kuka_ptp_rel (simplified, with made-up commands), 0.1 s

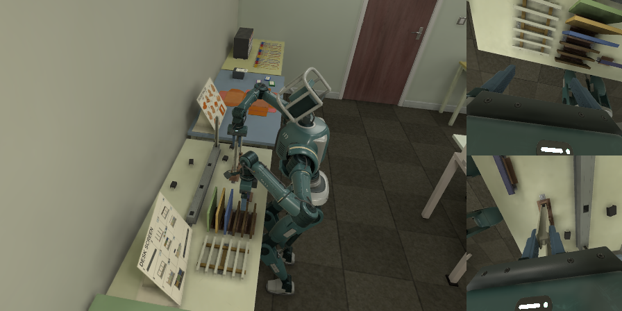R joints 104 39 -98 117 -80 86 -14, 386 -125 263, 0 0 -100, 100 0 0, 21. L joints 108 98 -79 125 106 -116 30, 269 420 352, 0 0 -100, 0 -100 0, 110. Torso joints 374. Base. Camera 200 1485 1342, 10 -81 -58, -99 -16 5

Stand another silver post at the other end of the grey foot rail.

R: PTP_REL {A1 0.89, A2 -0.03, A3 0.85, A4 -0.39, A5 1.26, A6 1.04, A7 -0.22}
R: GRIP(0.8)
